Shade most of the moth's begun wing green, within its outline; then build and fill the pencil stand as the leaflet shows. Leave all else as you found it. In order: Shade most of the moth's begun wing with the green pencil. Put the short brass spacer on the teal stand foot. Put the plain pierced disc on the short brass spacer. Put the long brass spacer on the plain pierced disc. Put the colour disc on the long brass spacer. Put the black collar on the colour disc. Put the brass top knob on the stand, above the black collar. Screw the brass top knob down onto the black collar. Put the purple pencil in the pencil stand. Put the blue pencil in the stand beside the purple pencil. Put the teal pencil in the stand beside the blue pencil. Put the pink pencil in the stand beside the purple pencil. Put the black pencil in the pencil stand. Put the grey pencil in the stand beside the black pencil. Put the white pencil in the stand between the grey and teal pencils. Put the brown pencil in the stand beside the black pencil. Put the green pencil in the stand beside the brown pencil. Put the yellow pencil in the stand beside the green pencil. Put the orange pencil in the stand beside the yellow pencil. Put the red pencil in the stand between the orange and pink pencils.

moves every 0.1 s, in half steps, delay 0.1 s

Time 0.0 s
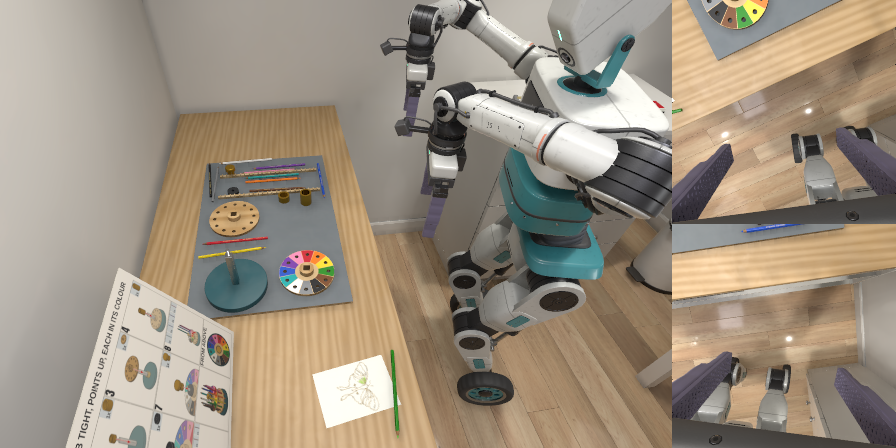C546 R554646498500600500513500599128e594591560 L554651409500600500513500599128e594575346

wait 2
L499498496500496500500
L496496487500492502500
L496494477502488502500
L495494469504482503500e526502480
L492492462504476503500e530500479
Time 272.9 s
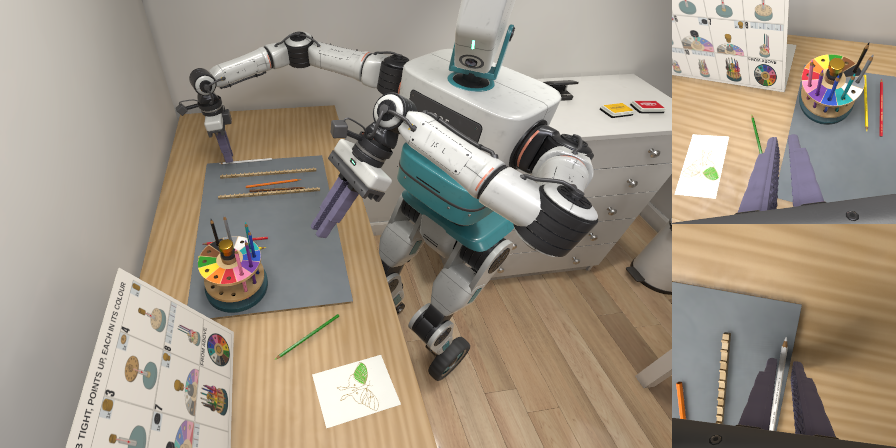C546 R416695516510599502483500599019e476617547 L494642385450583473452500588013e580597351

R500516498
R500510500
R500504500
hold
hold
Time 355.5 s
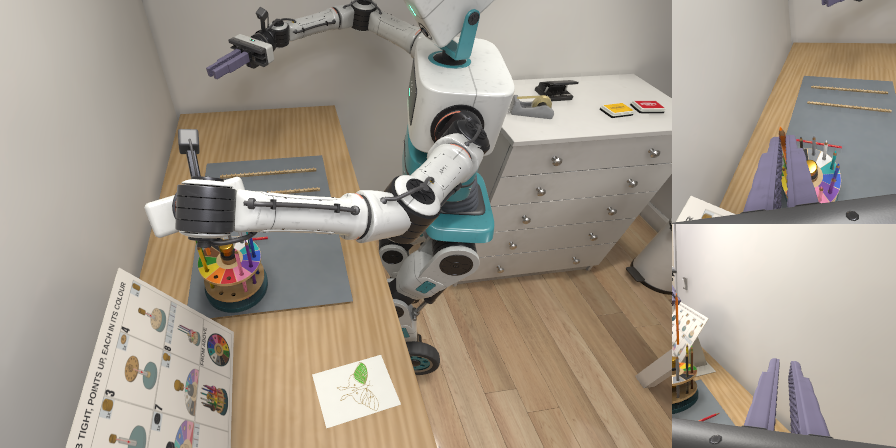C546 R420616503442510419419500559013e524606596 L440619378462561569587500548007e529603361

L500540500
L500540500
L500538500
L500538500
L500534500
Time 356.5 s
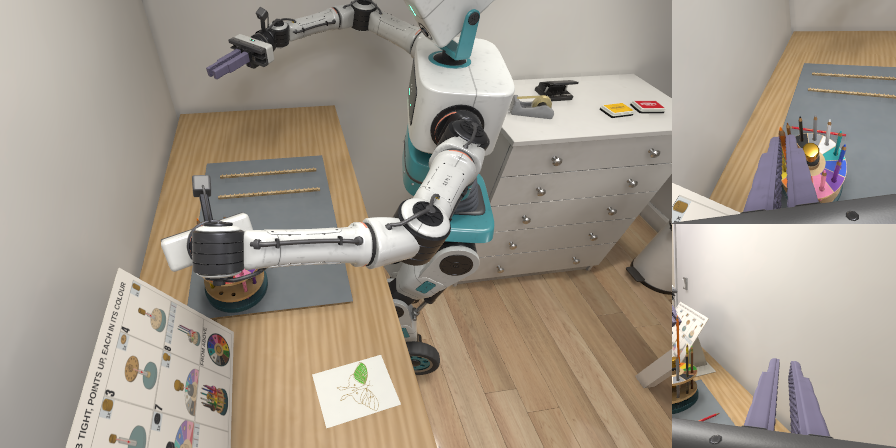C546 R420616503442510419419500559013e524606596 L440635378461561569587500548007e534611357

L500500500
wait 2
L500500500500500498500
L500502500
L498504502
L498508502
L500510500
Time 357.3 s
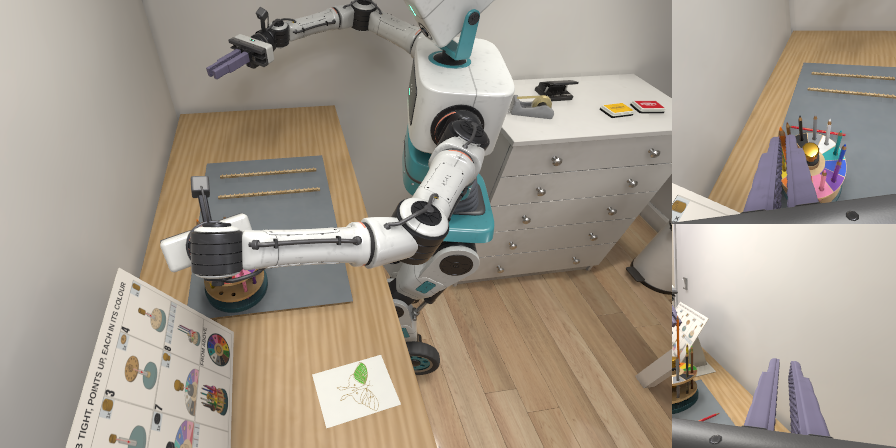C546 R420616503442510419419500559013e524606596 L439636378462561569587500548007e534611357

L500510500
L500508500
L500506500
hold
hold
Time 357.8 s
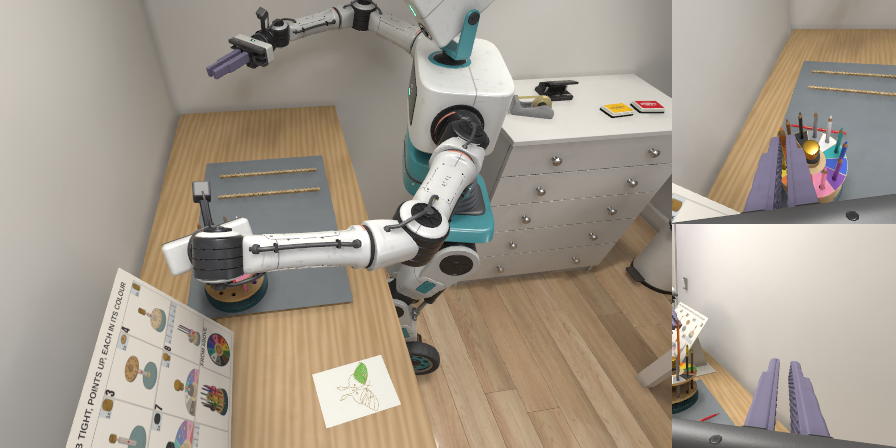C546 R420616503442510419419500559013e524606596 L439638378462561569587500548007e534612357

hold
L500508500
L500518500
L500534500
L500546500498500500500
L500548498
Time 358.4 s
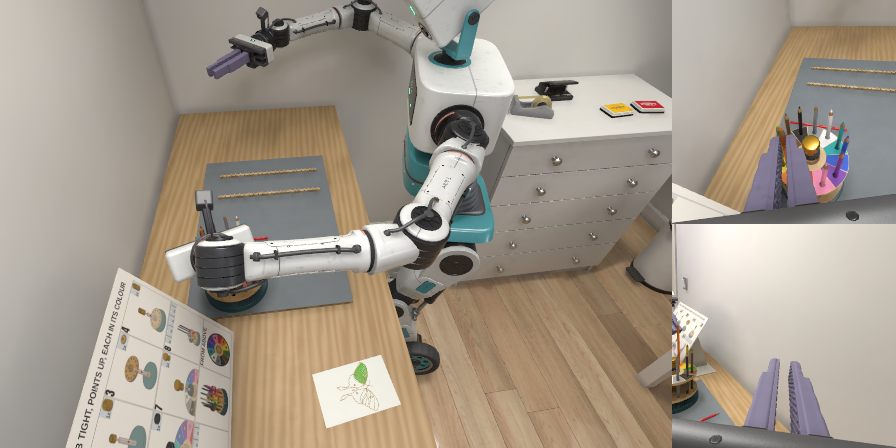C546 R420616503442510419419500559013e524606596 L439644378462562569588500548007e535613356

L500544498
L500534500e506502499
L500524500
L500512500
L500510500
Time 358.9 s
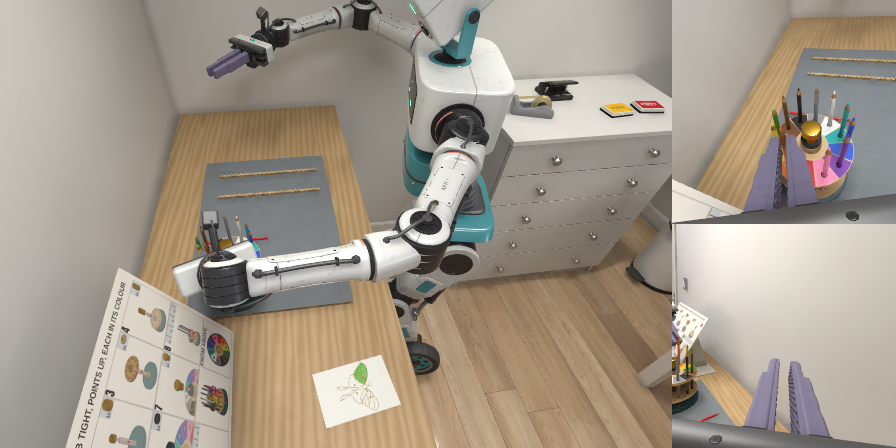C546 R420616503442510419419500559013e524606596 L439653378462562569588500548007e536615356

hold
hold
hold
L500504500
L500512498
L500520498
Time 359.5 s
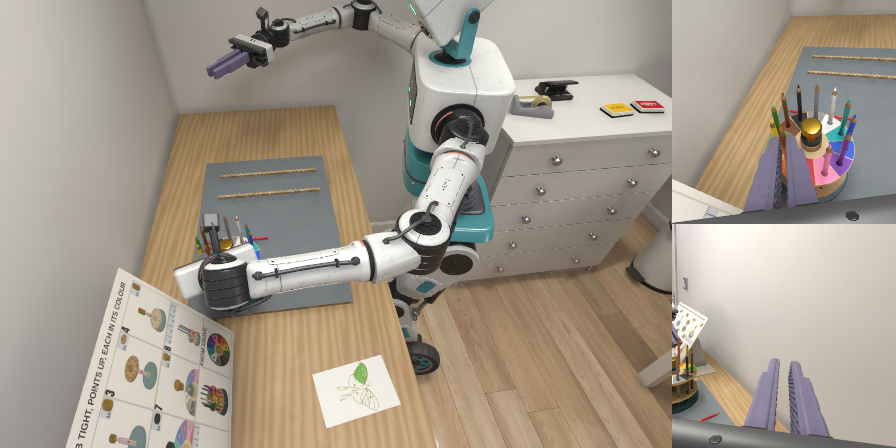C546 R420616503442510419419500559013e524606596 L439655378462562569588500548007e536616356

L500524500
L500520500
L500512500
L500506500
L500502500500500500510
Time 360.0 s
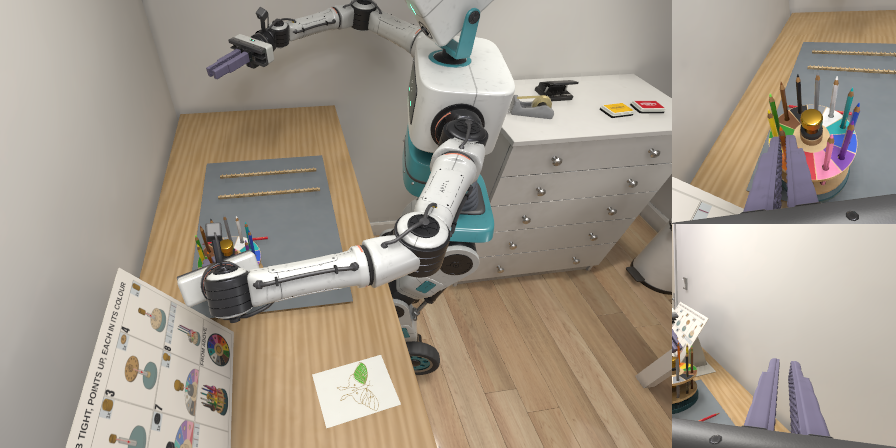C546 R420616503442510419419500559013e524606596 L439659378462562569587500548007e536617356

L500502500500500500506
hold
hold
hold
hold
hold
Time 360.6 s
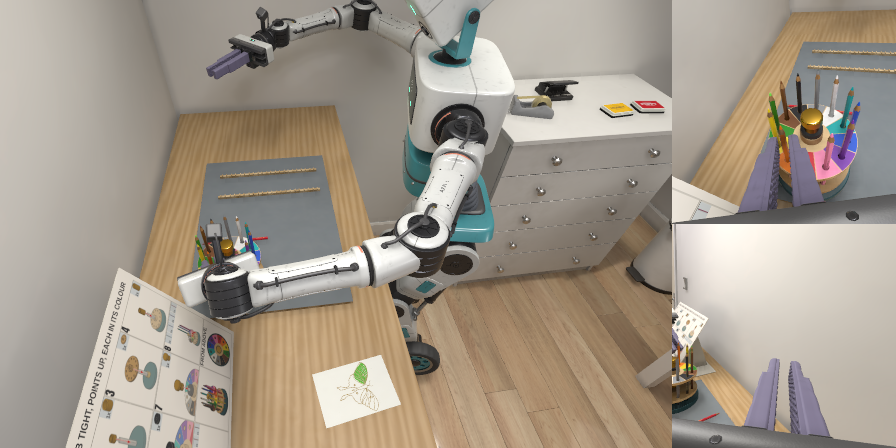C546 R420616503442510419419500559013e524606596 L439660378462562569587500548013e536617356

hold
hold
hold
L503496496
L506490491
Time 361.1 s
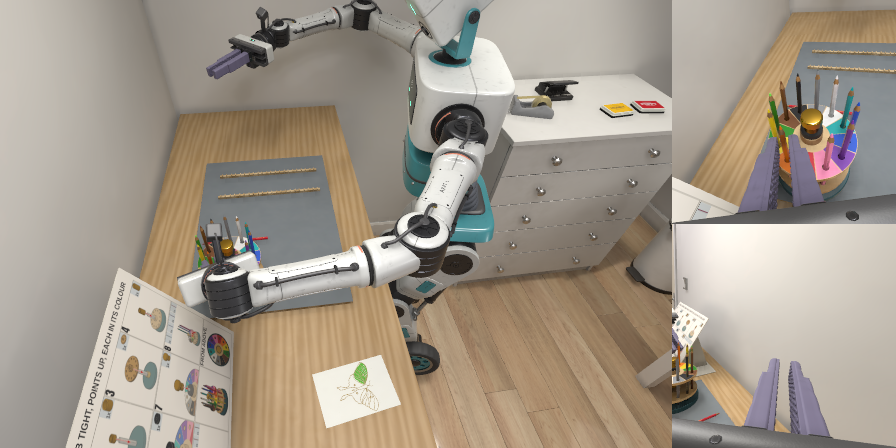C546 R420616503442510419419500559013e524606596 L439659378462562569587500548013e536617356

L509474481
L512460478500500502500
L512448486495502503500
L512444498493506505506
L507452521488510510500
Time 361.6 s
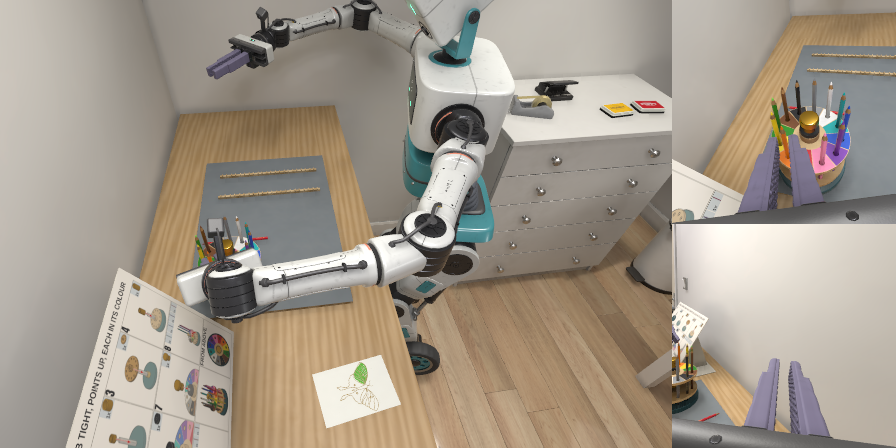C546 R420616503442510419419500559013e524606596 L442651374461562568588502548013e538615355

L499466542481512515500
L496476558476514520500
L495482568474516522500
L494486570474516522500
L492488570474518520500
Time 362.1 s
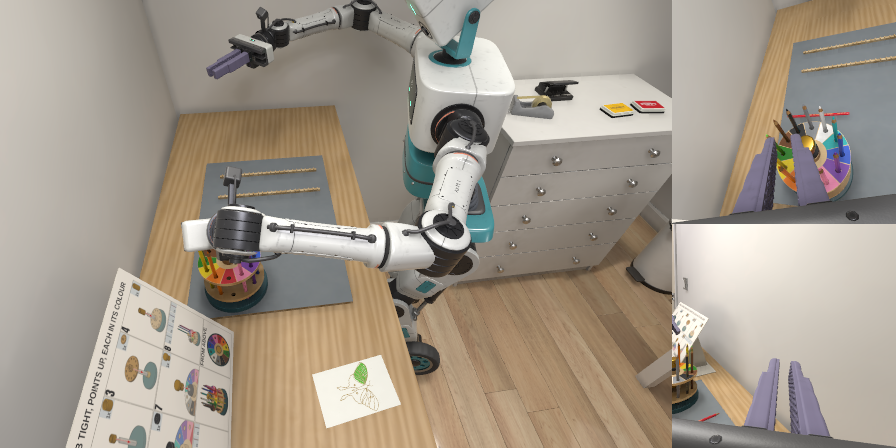C546 R420616503442510419419500559013e524606596 L442642386459568560591523535019e542614353

L493490566474518520500
L492492561474518520500e493488505
L493498554475518518500e493484505
L494502548475520518500e487490506
L495508544473520516500
